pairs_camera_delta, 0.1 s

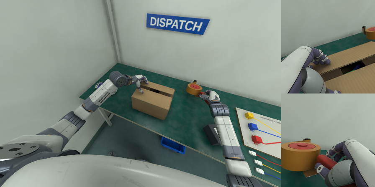R 474 22 715, -6 7 100, 66 -74 9, 7, tips 37 41 118, 23 72 125, 5 54 116, -12 32 96, -16 25 81. L 27 -47 669, 50 59 63, -41 80 -43, 70, tips 16 -4 125, 21 -85 126, 5 -93 124, -13 -104 122, -27 -91 109. Base. Camera 665, 0 -64 -77

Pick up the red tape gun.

R: position x=-9 y=-11 z=-13 rotation rx=-2.5 ry=+0.1 rz=-13.8 grip=-7 thumb thumb_x=-12 thumb_y=+27 thumb_z=-15 index index_x=+0 index_y=-17 index_z=-5 middle middle_x=+0 middle_y=-6 middle_z=-3 ring ring_x=-2 ring_y=-3 ring_z=-4 little little_x=+2 little_y=-2 little_z=-6 | L: position x=+1 y=+9 z=+12 rotation rx=-0.6 ry=-0.2 rz=+0.1 grip=-4 thumb thumb_x=-1 thumb_y=-2 thumb_z=+0 index index_x=+0 index_y=+0 index_z=+0 middle middle_x=-1 middle_y=+2 middle_z=+1 ring ring_x=+0 ring_y=+0 ring_z=+0 little little_x=-1 little_y=+0 little_z=+0 | base forward=+0 left=+0 turn_left=+0.0
